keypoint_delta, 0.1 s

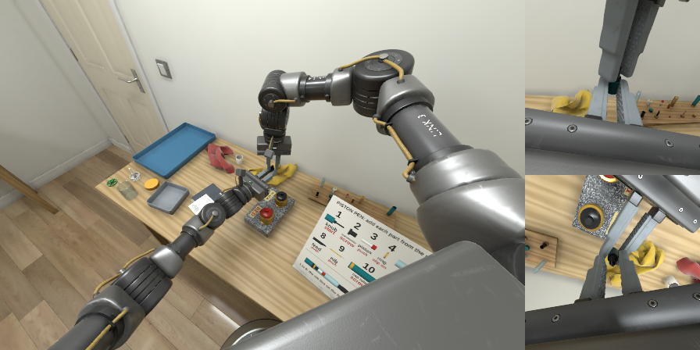R 38 527 519, 0 100 1, -100 0 -1, 17. L 35 555 517, 70 0 71, 71 0 -70, 12. Base. Head -20 48. Camera 749, 0 74 67, 100 0 0

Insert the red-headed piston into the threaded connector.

R501494500506499500494499500 L500500500492500508509500491 B500500500
